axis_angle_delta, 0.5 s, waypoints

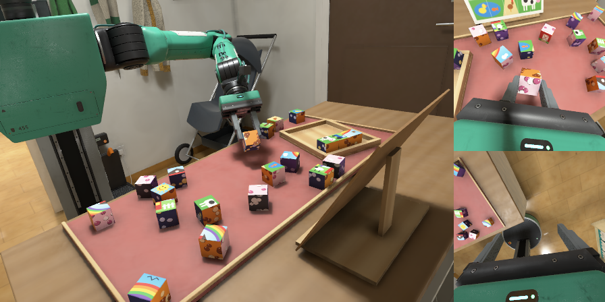R 515 -199 330, 0 0 -100, 0 -100 0, 110. L 415 448 87, 70 -19 -69, -27 -96 -1, 39. Base. Camera 1077 73 385, -83 38 -41, 46 88 -11

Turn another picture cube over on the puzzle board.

right position: 0.0 0.0 0.1; rotation: -0.68 -0.70 0.23 0.1
left position: -1.4 0.4 -4.7; rotation: -0.82 -0.54 -0.17 0.2; gripper: 3.8
base: 0.0 0.0 0.0
